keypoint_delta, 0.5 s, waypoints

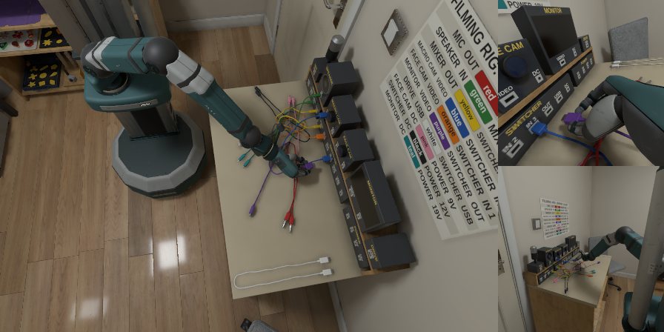R 240 942 387, 81 55 23, 27 0 -96, 7, tips 15 31 124, 16 62 125, 6 44 63. Base. Camera 996, 3 92 38, 100 -4 0

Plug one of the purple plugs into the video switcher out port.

R536512490502499494498498507t503515496i502486495m500501500
